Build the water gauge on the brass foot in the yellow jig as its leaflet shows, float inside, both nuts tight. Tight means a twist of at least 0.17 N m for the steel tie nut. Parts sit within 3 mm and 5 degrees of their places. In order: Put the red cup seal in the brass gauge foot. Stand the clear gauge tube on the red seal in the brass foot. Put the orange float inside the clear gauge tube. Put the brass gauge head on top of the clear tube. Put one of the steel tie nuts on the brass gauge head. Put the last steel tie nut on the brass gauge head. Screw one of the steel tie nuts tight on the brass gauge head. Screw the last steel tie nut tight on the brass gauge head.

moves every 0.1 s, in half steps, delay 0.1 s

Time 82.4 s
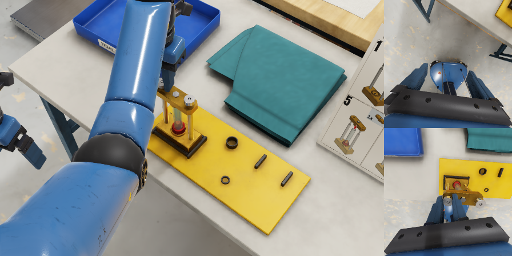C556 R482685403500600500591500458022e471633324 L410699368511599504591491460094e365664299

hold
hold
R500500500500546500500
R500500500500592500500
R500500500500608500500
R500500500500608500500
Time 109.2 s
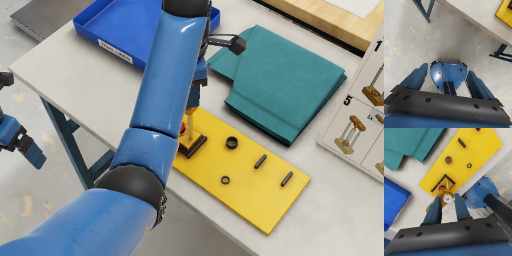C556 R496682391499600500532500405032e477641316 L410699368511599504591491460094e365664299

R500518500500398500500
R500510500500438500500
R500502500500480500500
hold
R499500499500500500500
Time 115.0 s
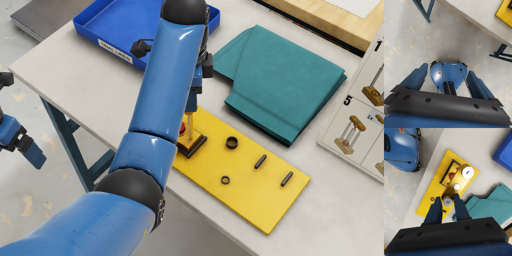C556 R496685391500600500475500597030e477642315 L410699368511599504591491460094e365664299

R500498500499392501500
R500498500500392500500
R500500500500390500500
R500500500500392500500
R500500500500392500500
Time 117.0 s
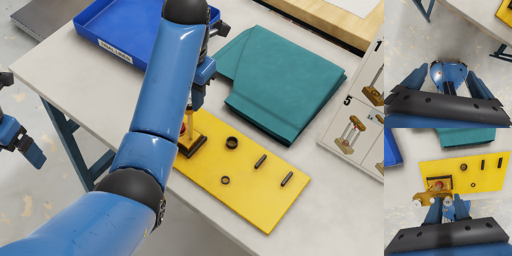C556 R496685391500600500584500446030e477641315 L410699368511599504591491460094e365664299

hold
R501500499
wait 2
R501500499500546500500
R500500500500592500500
R500500500500608500500
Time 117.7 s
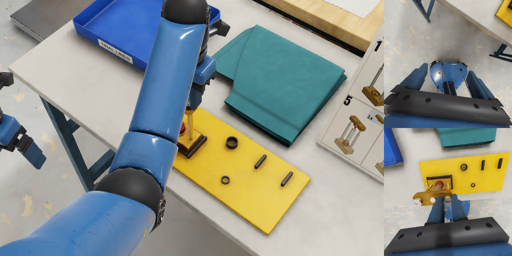C556 R496685391500600500578500437022e477641315 L410699368511599504591491460094e365664299

R500500500500608500500
R501500499500608500500
R501500499500608500500
R501500499500608500500
R501500499500608500500
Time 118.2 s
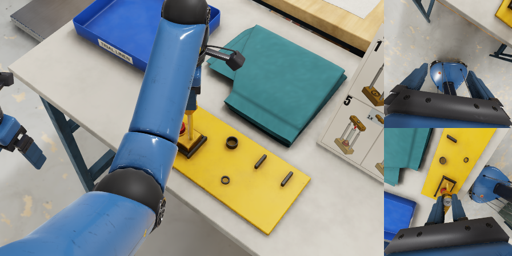C556 R496685391500600500486500401022e477641315 L410699368511599504591491460094e365664299

R500500500500610500500
R500500500500610500500
R500500500500608500500
R501500499500608500500
R501500499500608500500
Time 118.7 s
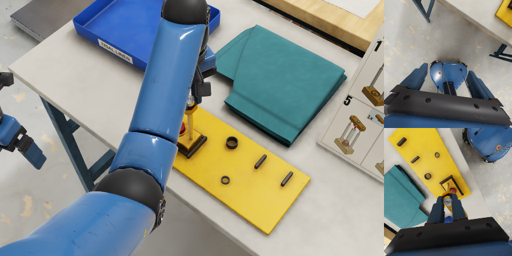C556 R496685391500600500408500461021e477641315 L410699368511599504591491460094e365664299

R501500499500608500500
R501500499500608500500
R500500500500610500500
R500500500500610500500
R501500499500608500500
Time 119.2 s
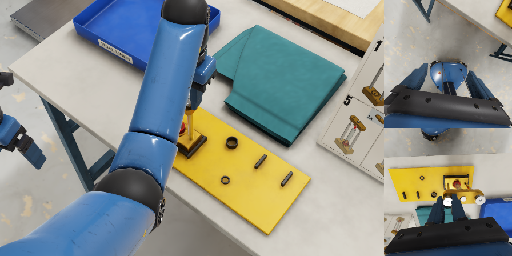C556 R496685391500600500419500559021e477641315 L410699368511599504591491460094e365664299

R501500499500608500500
R501500499500608500500
R501500499500610500500
R501500499500610500500
R501500499500608500500
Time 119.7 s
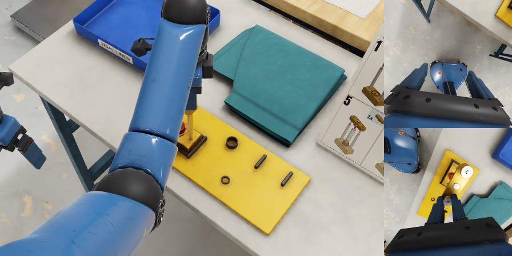C556 R496685391500600500510500600021e477641315 L410699368511599504591491460094e365664299

R501500499500608500500
R501500499500610500500
R501500499500602500515
R501500499500564500509
R501500499500526500500
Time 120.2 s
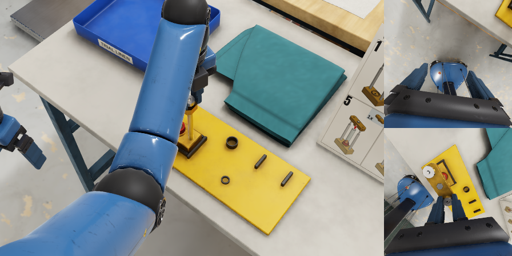C556 R496685391500600500590500545021e477641315 L410699368511599504591491460094e365664299

hold
hold
hold
hold
hold
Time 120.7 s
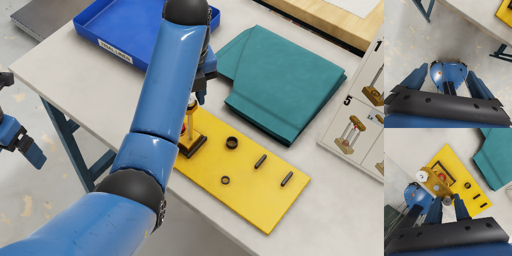C556 R496685391500600500594500534030e477641315 L410699368511599504591491460094e365664299

hold
hold
R500500500500454500500
R499500499500408500500
R499498499500392500500
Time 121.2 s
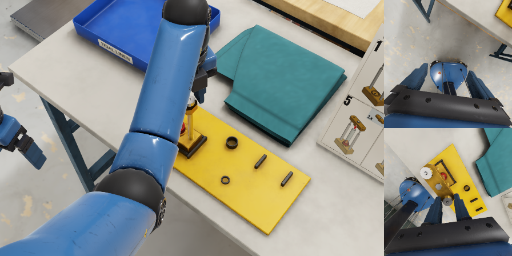C556 R496685391500600500583500555030e477641315 L410699368511599504591491460094e365664299

R500498500500392500500
R500500500500392500500
R500500500500392500500
R500500500500392500500
R500498500500392500500
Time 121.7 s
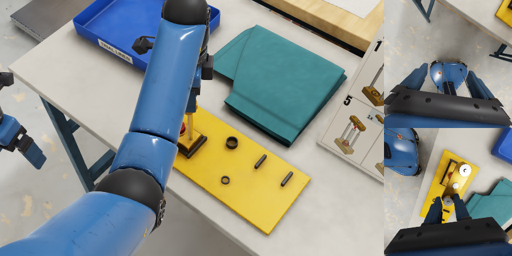C556 R496685391500600500495500600030e477641315 L410699368511599504591491460094e365664299

R499498499500392500500
R499500499500390500500
R500500500500392500500
R500500500500392500500
R500500500500392500500
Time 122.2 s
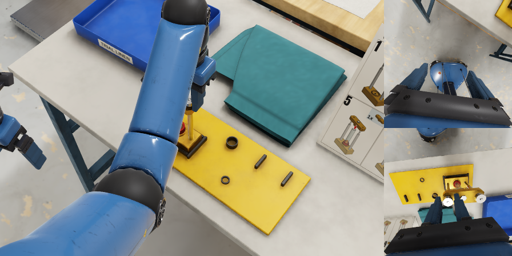C556 R496685391500600500412500547030e477641315 L410699368511599504591491460094e365664299

R500500500500392500500
R500498500500390500500
R500498500500392500500
R499500499500392500500
R499500499500392500500
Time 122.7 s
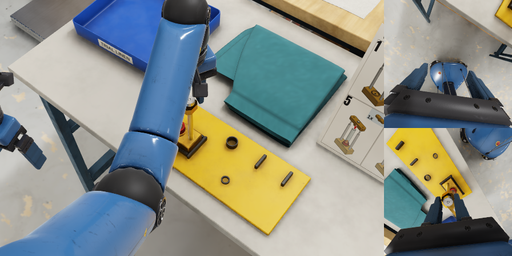C556 R496685391500600500414500449030e477641315 L410699368511599504591491460094e365664299

R500500500500392500500
R500498500500392500500
R500498500500392500500
R500500500500392500500
R500500500500390500500
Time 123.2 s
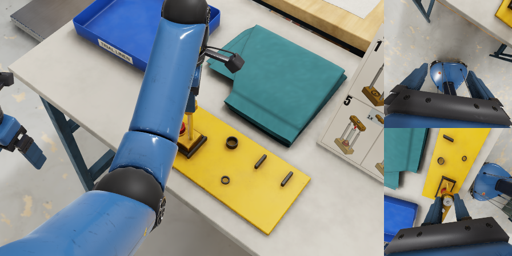C556 R496685391500600500500500400030e477641315 L410699368511599504591491460094e365664299

R500498500500390500500
R500498500500392500500
R499500499501400501479
R499500499501436501500
R500500500500474500500
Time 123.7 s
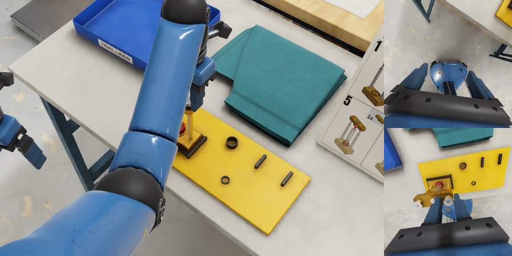C556 R496685391500600500582500443030e477641315 L410699368511599504591491460094e365664299

hold
hold
hold
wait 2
R500498500500546500500
R500498500500592500500
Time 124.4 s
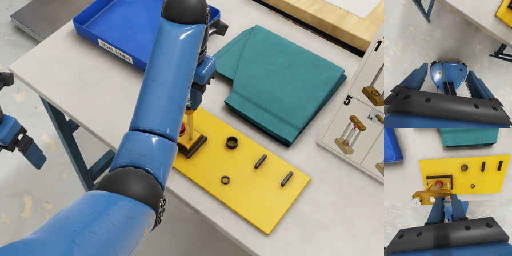C556 R496685391500600500585500448022e477641315 L410699368511599504591491460094e365664299

R500498500500608500500
R500498500501608499500
R500498500500608500500
R499498501500608500500
R497498500500608500500
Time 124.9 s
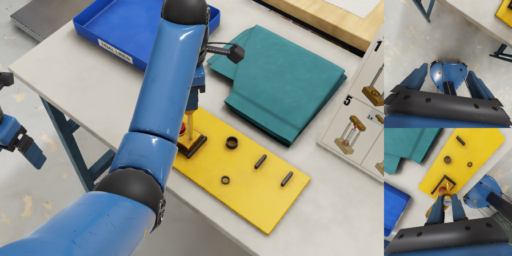C556 R496685391500600500507500400022e477641315 L410699368511599504591491460094e365664299

R499498499500608500500
R500498500500610500500
R500498500500610500500
R499498499500608500500
R499498499500608500500
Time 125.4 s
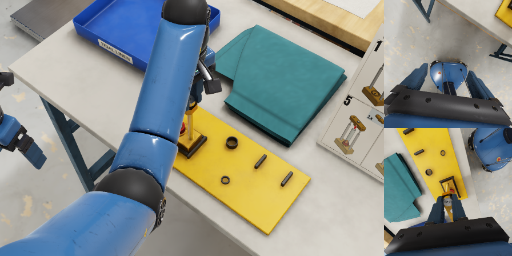C556 R496685391500600500418500443022e477641315 L410699368511599504591491460094e365664299

R500498500500608500500
R499498499500608500500
R499498499500608500500
R500498500500610500500
R500498500500610500500
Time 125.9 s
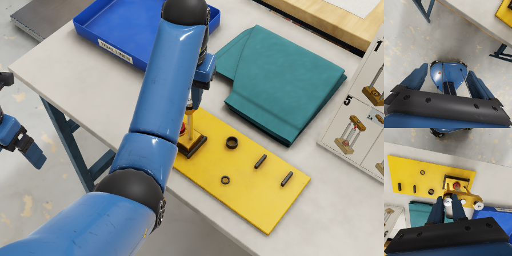C556 R496686391500600500409500541022e477642315 L410699368511599504591491460094e365664299

R499498499500608500500
R499498499500608500500
R499498499500608500500
R499498499500608500500
R499498499500610500500
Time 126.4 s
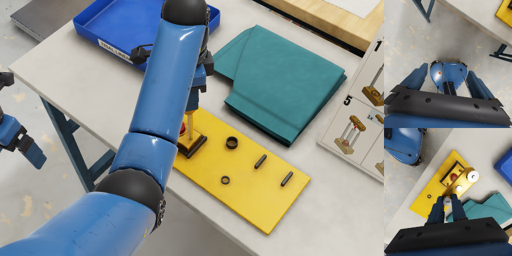C556 R496686391500600500489500599022e477642315 L410699368511599504591491460094e365664299

R497498500500610500500
R499498501500608500500
R500498500500608500500
R499498499500602500515
R500498500500566500509
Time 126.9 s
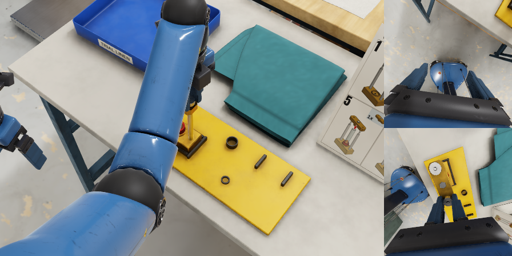C556 R496686391500600500580500560022e477641315 L410699368511599504591492460094e365664299

R500498500500526500500
hold
R499500499
hold
hold
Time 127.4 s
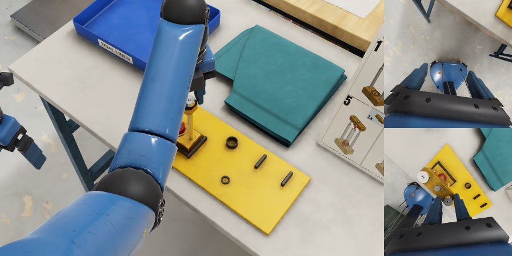C556 R496685391500600500594500534031e477641315 L410699368511599504591491460094e365664299

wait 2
R500500500500454500500
R500500500500408500500
R500498500500392500500
R500498500500392500500
R500500500500392500500
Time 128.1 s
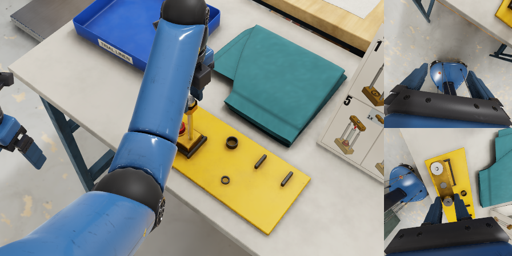C556 R496686392500600500562500578031e477641315 L410699368511599504591491460094e365664299

R499500499499392501500
R499500499499392501500
R500498500500392500500
R501498499500392500500
R501500499500392500500
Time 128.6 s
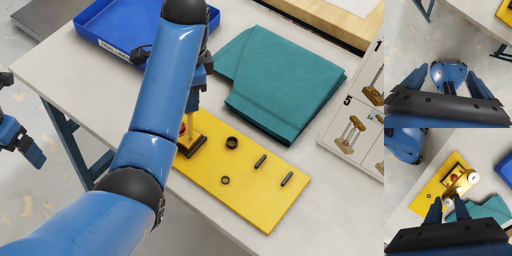C556 R496686392500600500465500594031e477641315 L410699368511599504591491460094e365664299

R500500500500390500500
R500500500500390500500
R500498500500392500500
R500498500500392500500
R499500499500392500500
